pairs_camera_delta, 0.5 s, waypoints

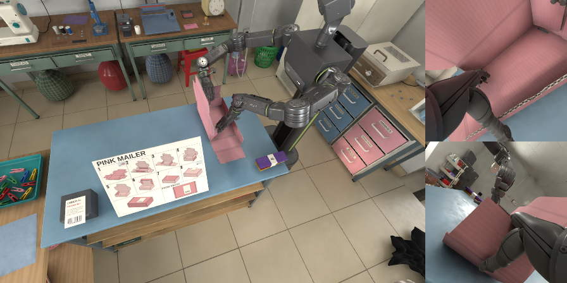R -12 -270 1211, 8 86 51, 31 46 -83, 63, tips 12 -3 104, 17 73 105, 3 73 105, -11 73 102, -24 75 92. L 89 -97 1161, 20 43 88, 89 -45 1, 81, tips 12 31 89, 17 -110 90, 3 -111 90, -12 -111 88, -26 -105 69. Base. Camera 1777, 6 -54 -84

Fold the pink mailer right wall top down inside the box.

R: position x=+3 y=+20 z=+4 rotation rx=+6.5 ry=-1.6 rz=-0.3 grip=-25 thumb thumb_x=+1 thumb_y=+9 thumb_z=+0 index index_x=+0 index_y=+0 index_z=+0 middle middle_x=+0 middle_y=+0 middle_z=+0 ring ring_x=+0 ring_y=+1 ring_z=+0 little little_x=+0 little_y=+0 little_z=+1 | L: position x=-1 y=+1 z=+1 rotation rx=+0.3 ry=+0.2 rz=+0.0 thumb thumb_x=+1 thumb_y=+0 thumb_z=+0 index index_x=+0 index_y=+0 index_z=+0 middle middle_x=+0 middle_y=+1 middle_z=+1 ring ring_x=+2 ring_y=+0 ring_z=-1 little little_x=+0 little_y=+0 little_z=+0 | base forward=+0 left=+0 turn_left=+0.0
